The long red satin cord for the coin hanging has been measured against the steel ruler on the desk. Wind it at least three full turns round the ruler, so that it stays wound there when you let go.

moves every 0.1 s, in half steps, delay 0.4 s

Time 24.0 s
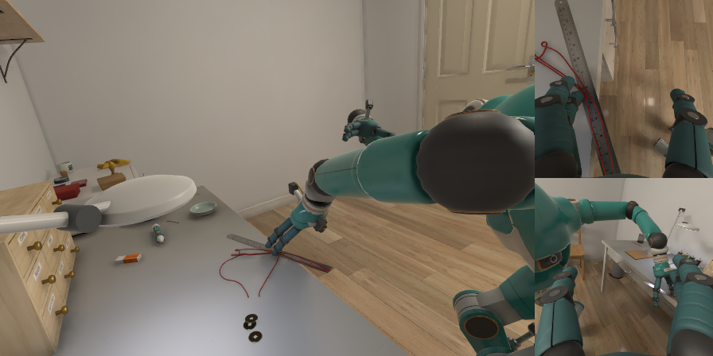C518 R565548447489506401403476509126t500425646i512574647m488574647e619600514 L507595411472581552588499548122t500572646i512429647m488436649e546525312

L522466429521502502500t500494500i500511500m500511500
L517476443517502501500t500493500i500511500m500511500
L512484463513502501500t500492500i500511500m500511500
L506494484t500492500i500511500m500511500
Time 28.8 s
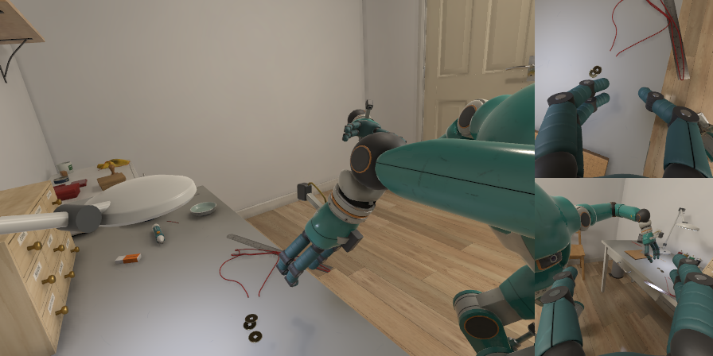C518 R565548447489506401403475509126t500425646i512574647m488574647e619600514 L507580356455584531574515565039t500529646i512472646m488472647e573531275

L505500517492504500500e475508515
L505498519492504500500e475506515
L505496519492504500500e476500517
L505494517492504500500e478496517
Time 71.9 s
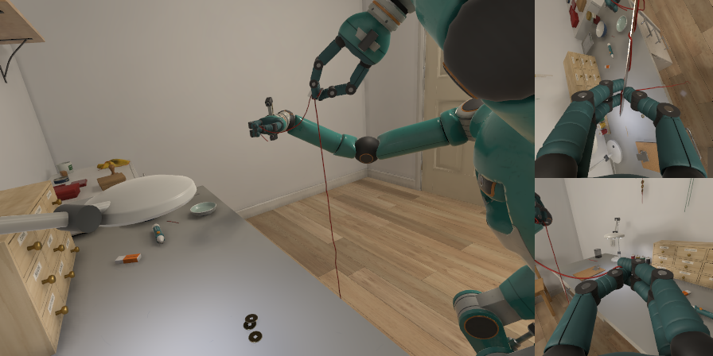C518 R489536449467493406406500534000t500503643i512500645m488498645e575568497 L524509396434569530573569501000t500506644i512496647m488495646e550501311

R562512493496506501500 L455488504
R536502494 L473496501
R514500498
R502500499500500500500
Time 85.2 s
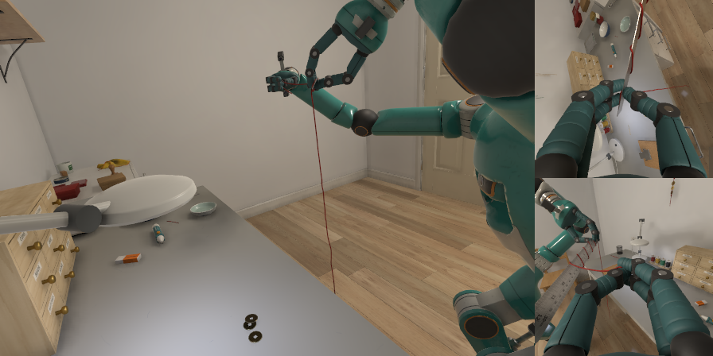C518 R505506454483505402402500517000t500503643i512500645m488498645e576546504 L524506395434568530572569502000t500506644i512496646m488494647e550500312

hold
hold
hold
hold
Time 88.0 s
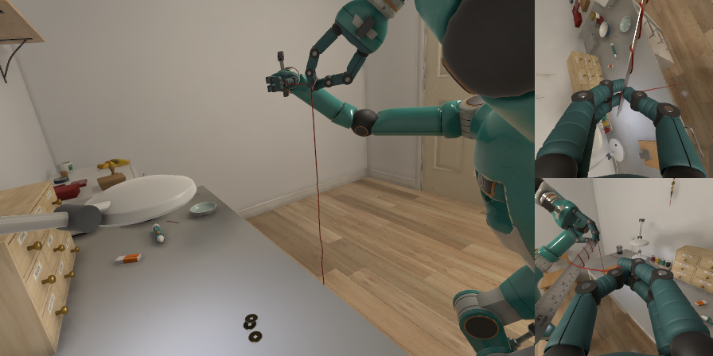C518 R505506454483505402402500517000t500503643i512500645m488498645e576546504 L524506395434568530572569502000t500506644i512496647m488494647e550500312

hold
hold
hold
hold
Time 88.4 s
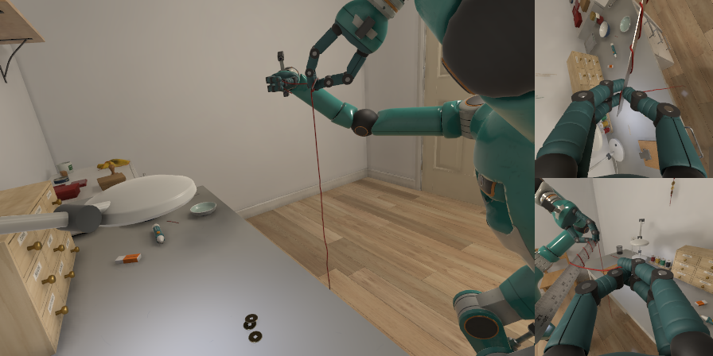C518 R505506454483505402402500517000t500503643i512500645m488498645e576546504 L524506395434568530572569502000t500506644i512496646m488494647e550500312

hold
hold
hold
hold
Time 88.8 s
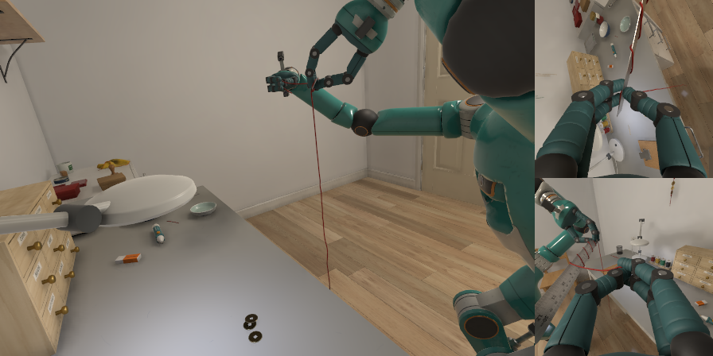C518 R505506454483505402402500517000t500503643i512500645m488498645e576546504 L524506395434568530572569502000t500506644i512496646m488494647e550500312

hold
hold
hold
hold
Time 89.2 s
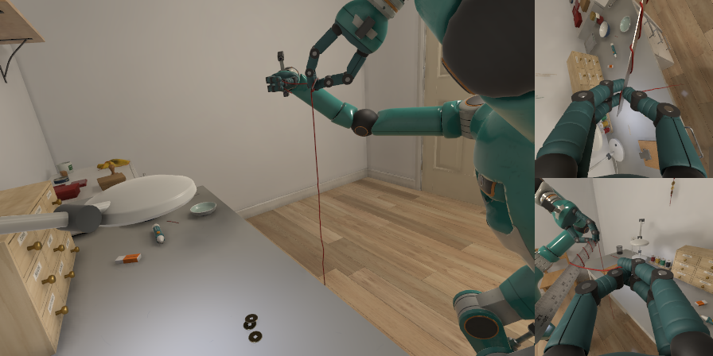C518 R505506454483505402402500517000t500503643i512500645m488498645e576546504 L524506395434568530572569502000t500506644i512496646m488494647e550500312

hold
hold
hold
hold
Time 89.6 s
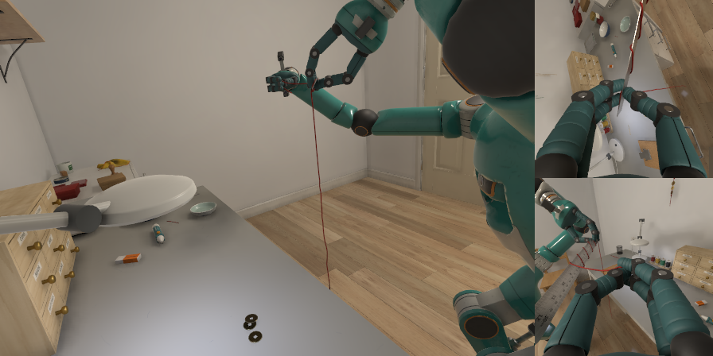C518 R505506454483505402402500517000t500503643i512500645m488497645e576546504 L524506395434568530572569502000t500506644i512496646m488494647e550500312

hold
hold
hold
hold
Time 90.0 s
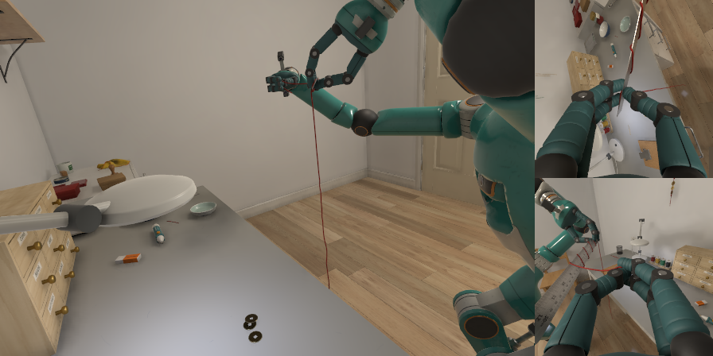C518 R505506454483505402402500517000t500503643i512500645m488497645e576546504 L524506395434568530572569502000t500506644i512496646m488494647e550500312

hold
hold
hold
hold
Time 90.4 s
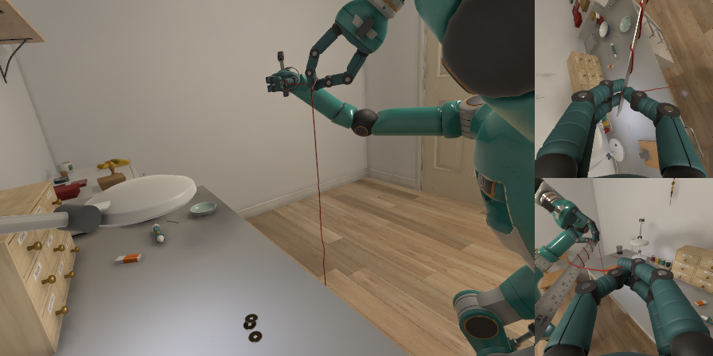C518 R505506454483505402402500517000t500503643i512500645m488497645e576546504 L524506395434568530572569502000t500506644i512496646m488494647e550500312

hold
hold
hold
hold
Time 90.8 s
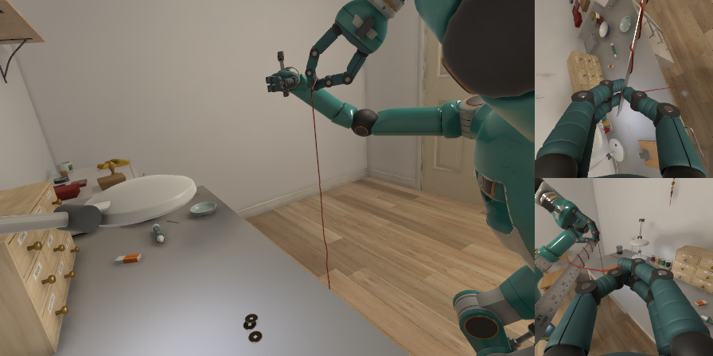C518 R505506454483505402402500517000t500503643i512500645m488497645e576546504 L524506395434568530572569502000t500506644i512496646m488494647e550500312

hold
hold
hold
hold
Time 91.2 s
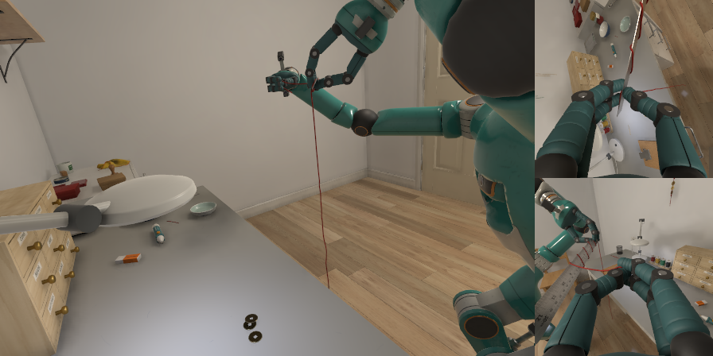C518 R505506454483505402402500517000t500503643i512500645m488497645e576546504 L524506395434568530572569502000t500506644i512496646m488494647e550500312

hold
hold
hold
hold
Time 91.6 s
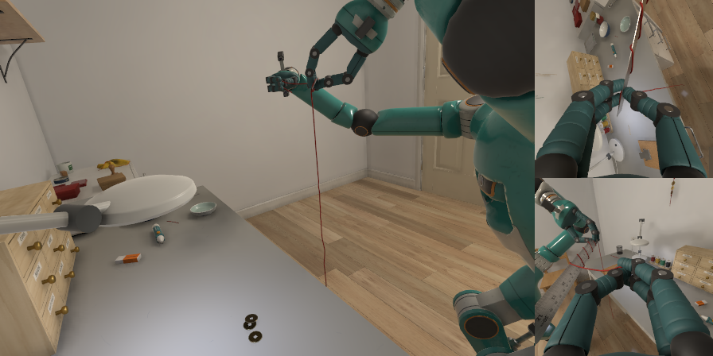C518 R505506454483505402402500517000t500503643i512500645m488497645e576546504 L524506395434568530572569502000t500506644i512496646m488494647e550500312

hold
hold
Rt500516488i500486491m500487491
Rt500497498i500503498m500505498
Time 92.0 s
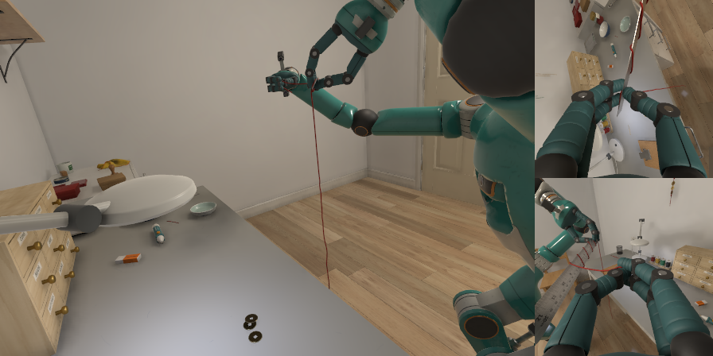C518 R505506454483505402402500517000t500503643i512500645m488497645e576546504 L524506395434568530572569502000t500506644i512496646m488494647e550500312

Rt500479502i500518501m500517501
Rt500477503i500520502m500524503
Rt500472505i500523503m500527504
Rt500484503i500512502m500516503
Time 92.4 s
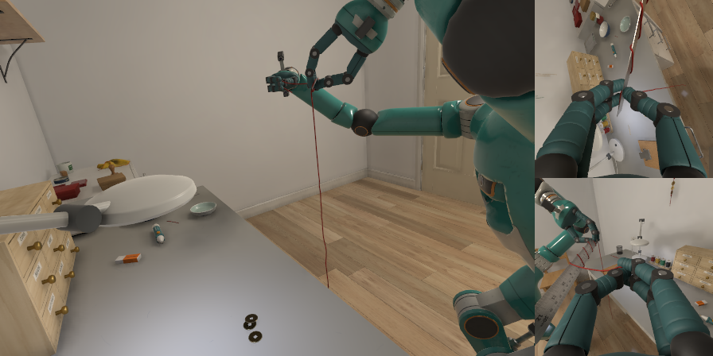C518 R505506454483505402402500517000t500503642i512500645m488497644e576546504 L524506395434568530572569502000t500506644i512496646m488494647e550500312

Rt500495501i500504501m500505501
hold
R501502502
R499504502t500501500
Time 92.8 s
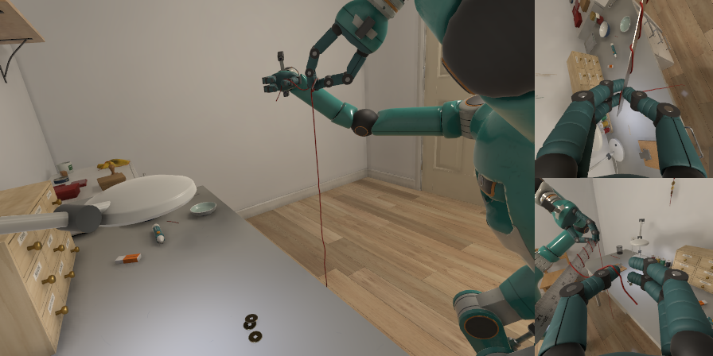C518 R505506454483505402402500517025t500479645i512520646m488520646e576546504 L524506395434568530572569502000t500506644i512496646m488494647e550500312

R499506504
R501506504
R501506504
R502508506
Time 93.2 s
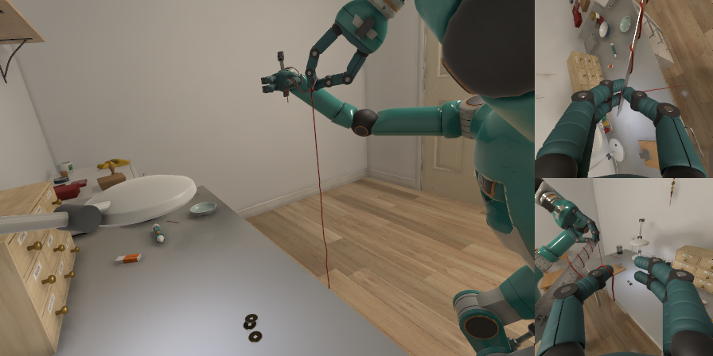C518 R506506454483505402402500517028t500477646i512522647m488522647e576546505 L524506395434568530572569502000t500506644i512496646m488494647e550500312

R500512516
R502518529 L500498500
R506526544 L495494497
R510530557 L488486495
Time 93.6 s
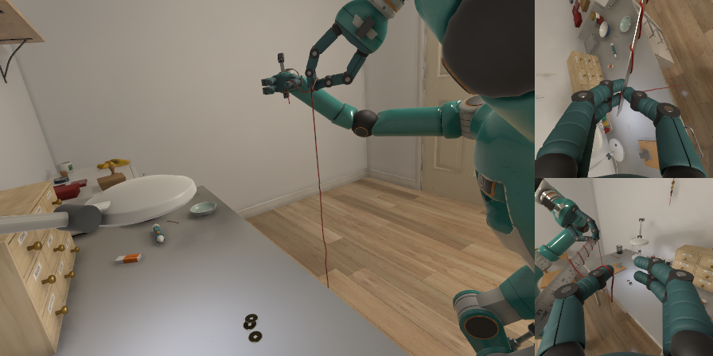C518 R506508455483505402402500517027t500477645i512522647m488522647e576547505 L524506395434568531572569502000t500506644i512496646m488494647e550500312

R520536563 L477472492
R531542560e535528536 L465456487500498500500
R549546555e548540547 L451440483
R565548546 L442428479501498498500
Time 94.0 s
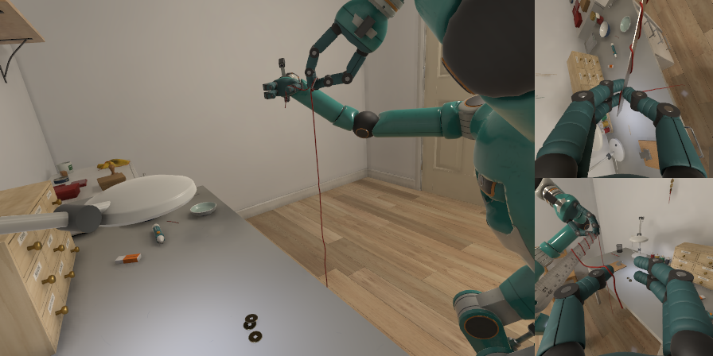C518 R507512463483505402402500517027t500477645i512522647m488522647e579549508 L523505395434568531572569502000t500506644i512496646m488494647e550500312

R577550538 L437422476
R583552535500498500500 L433422475500496500500
R582550533 L432426473
R580548532 L430434472500496500500
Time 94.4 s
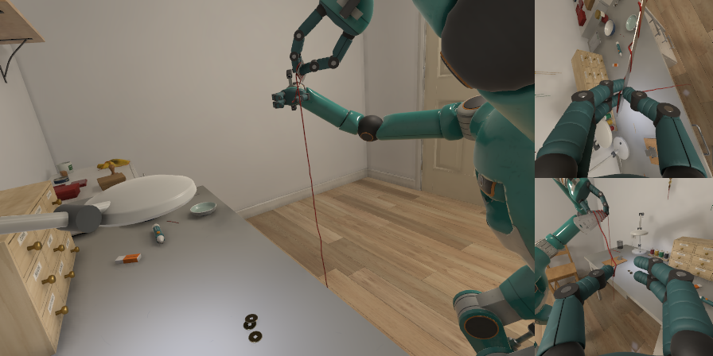C518 R513520474482505402402500518027t500477645i512522647m488522647e585554515 L516496392434569530572569502000t500506644i512496646m488494647e550499313

R568540527 L423446470502494499500
R554530520 L416458468502494499500
R533520514 L411470463502494499500
R517510508 L410480461502492499500
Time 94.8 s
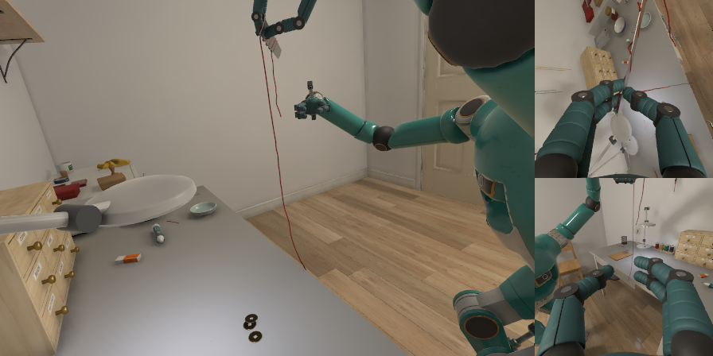C518 R531531483482505402402500518027t500477645i512522647m488522647e602568524 L501479387434570529574568504000t500506644i512496647m488494647e550494320

R505504503 L417498463501490498500
L429514470501488498500
R500500500 L446540478501486498500
L463564486501484496500
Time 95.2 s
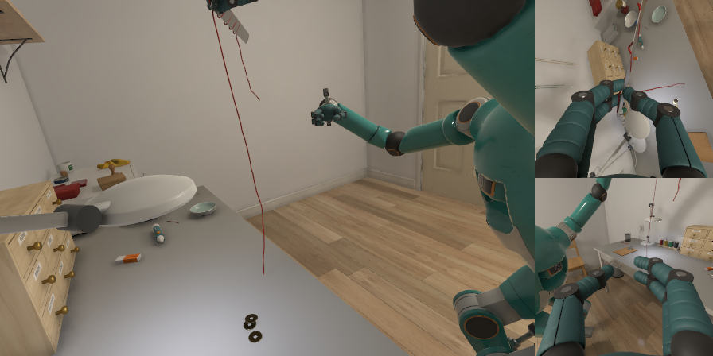C518 R543538487482505402402500518027t500477645i512522647m488522647e614574528 L484470380435571527575566507000t500506644i512496647m488494647e551488331

L477584492502482493500
L487598499504480493500
L494604500504478493500
L496604499504480491500
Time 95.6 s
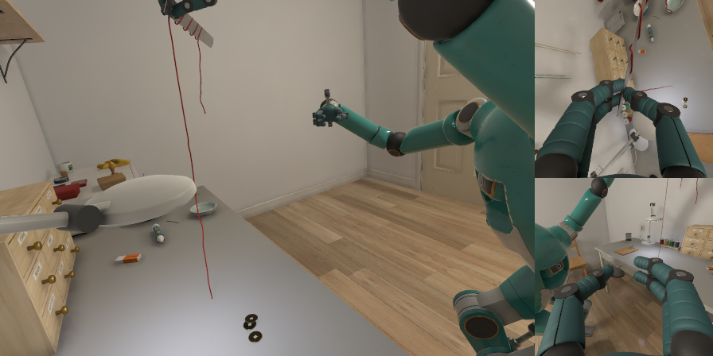C518 R544539488483505402401500517027t500477645i512522647m488522647e614574528 L467475374435573522576564514000t500506644i512496647m488494647e549490337

L496604501504480491500
L494604502504480491500e488536472
L494604500504480491500
L494604500504480491500
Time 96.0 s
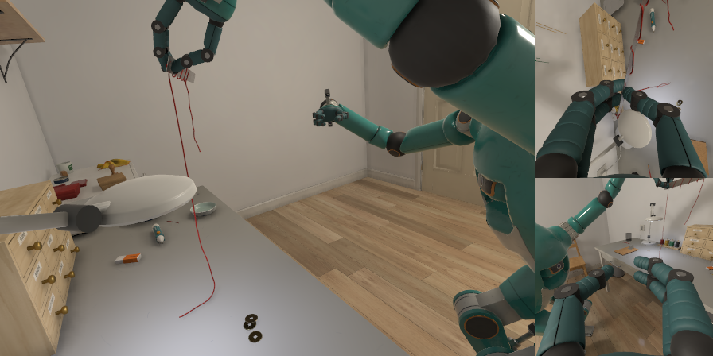C518 R543539488483505402401500517027t500477645i512522647m488522647e614574528 L465494373436575514576560526000t500506644i512496647m488494647e544499327

L496604499504482491500
L498604499504484491500
L499604498502486493500
L501604496502486493500
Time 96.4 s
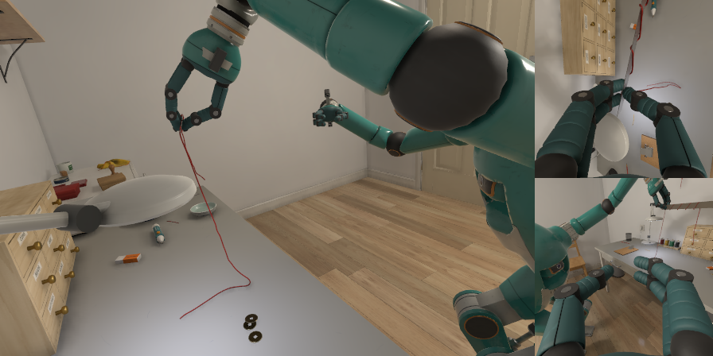C518 R543539488483505402401500517027t500477645i512522647m488522647e614574528 L464517372439579506575554539000t500506644i512496647m488494647e541509320

L503604495503488495500
L503604497503490495500
L510602497503490495500
L517600495501492496500e501526483
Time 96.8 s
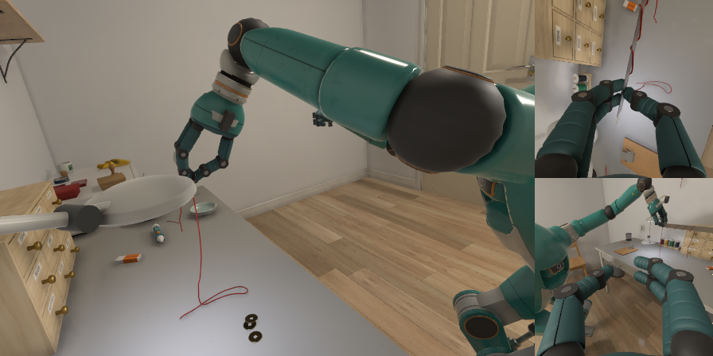C518 R543538488483505402401500517027t500477645i512522647m488522647e614574528 L463540372444583500572549549000t500506644i512496647m488494647e539517316

L532594495501494498500
L546586495501496498500
L557578496
L563574497
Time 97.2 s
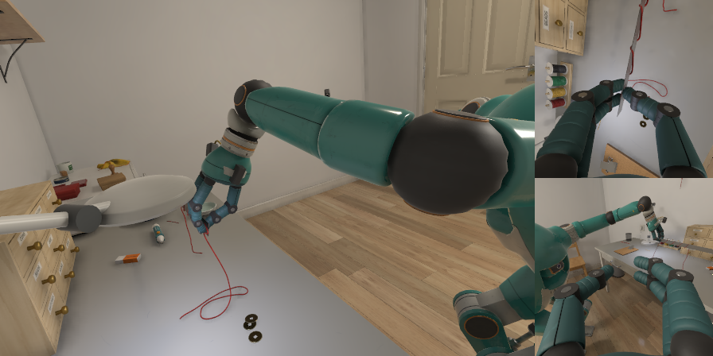C518 R543538488483505402401500517027t500477645i512522647m488522647e614574528 L465563371448585496569545556000t500506644i512496647m488494647e538526313

L558564498
L546554500
L532542501
L519532503
